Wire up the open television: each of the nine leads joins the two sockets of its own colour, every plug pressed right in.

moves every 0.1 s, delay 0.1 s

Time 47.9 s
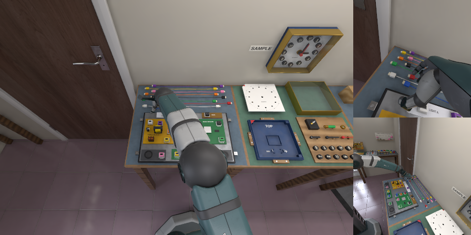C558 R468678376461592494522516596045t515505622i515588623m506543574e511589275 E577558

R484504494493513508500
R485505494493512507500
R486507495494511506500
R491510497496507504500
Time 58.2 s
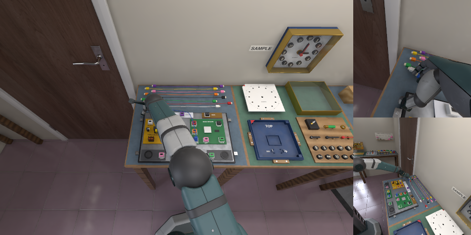C558 R455684376455589498522514597046t515505622i515588623m506544575e506596275 E577558

R499505499
R500506502
R502504508500501500500
R505502514
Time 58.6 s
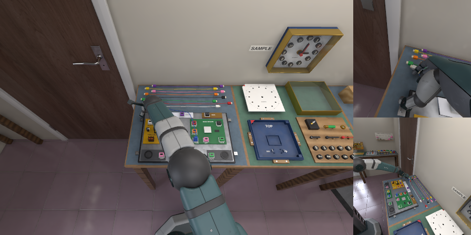C558 R454685376454589498522514597046t515505622i515588623m506544575e506598275 E577558

R506501517500502500500
R505500516t500503497i499496492
R504495512500501500500t501509489i501490484
R505490507501502501500t501512485i501490486
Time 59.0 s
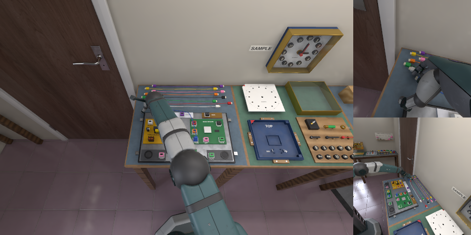C558 R456685383454589499524514596044t515506621i515586622m506544575e507607277 E577558

R510488502503503502500t501511488i502491492
R515491499505504504500t501509493i501491498
R519494498507505505500t501509498
R521497498508506506500t501510499i500495500
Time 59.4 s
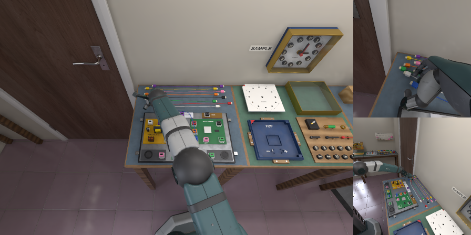C558 R460681385452587504528511595024t517519607i517572608m506544575e509601277 E577558

R521497498508506506500t500505500i500499500
R521498498507505505500t500500499i501495498m500500498
R518498499506504504500t500499500i501497500m499500500
R513498499505503503500t500501500i500498500
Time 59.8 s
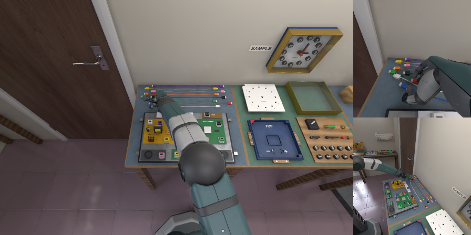C558 R469680384445582518535503594014t517527606i517567607m506544574e513591276 E577558

R507499499503502502500m500500501
Rt501506498i501493498m500500498
Rt500501500i500499500m501500500
hold
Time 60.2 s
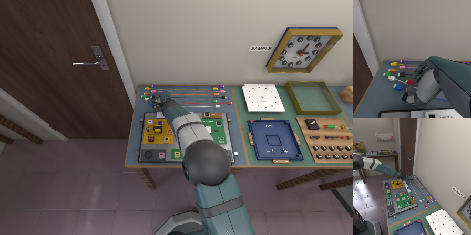C558 R472679384443579524538499593011t517528606i518564607m506543574e514589275 E577558

R497501501t500499501i499503501m500500501
R489505505501500502500
R481511508501500504500
R476519509502500505500
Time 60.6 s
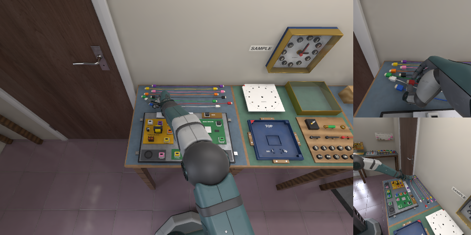C558 R469681386442578524538500593010t518529606i518564608m506543574e512594276 E577558

R478522508502500504500
R488519504
R499513501
R505507498501501501500
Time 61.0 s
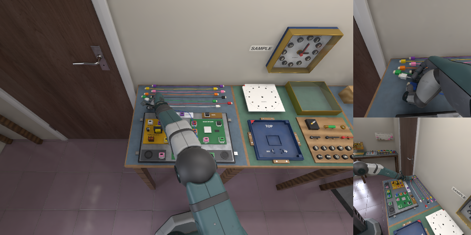C558 R462688388439575525538500593010t518529606i518565608m506543574e510603277 E577558

R507508496
R505509497
R502510497m501501501
hold
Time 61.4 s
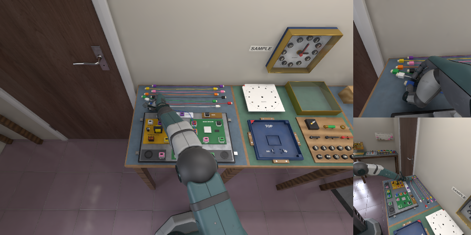C558 R464689389439574527538498592010t518529606i518565608m506543574e511603278 E577558

hold
hold
R497510497497501501500
hold
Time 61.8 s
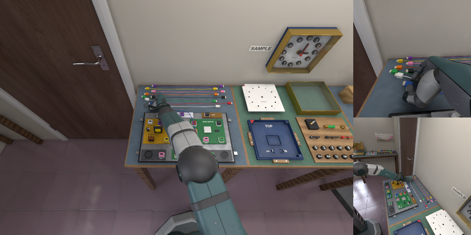C558 R465689389439574527538497592010t518529606i517565608m506544574e511603278 E577558

hold
hold
hold
R497507496
R498503496
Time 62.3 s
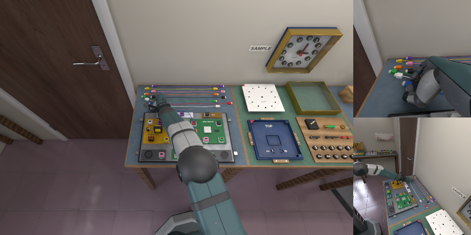C558 R465689389439575527538498592010t518529606i517565608m506544574e511603278 E577558

R500492496
R502478495
R503462496499500500500
R504455496499498496500
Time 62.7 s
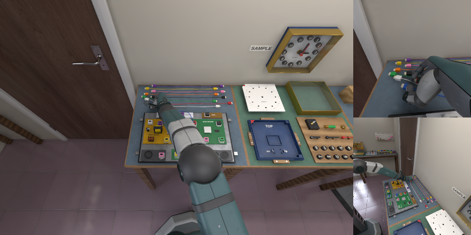C558 R466683387439575526539499592010t518529606i517565608m507544575e512597277 E577558

R504458495497493489500
R504466494495487482500
R504478493494481476500
R503488493493478475500
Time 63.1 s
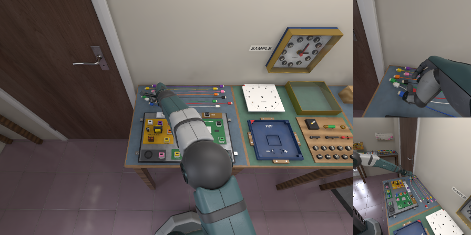C558 R469667385452586515526497596010t518529606i517565608m507544575e513584274 E577558

R502494494494481480500
R501497496496487487500
R501499498498494494500
R500500499499498498500
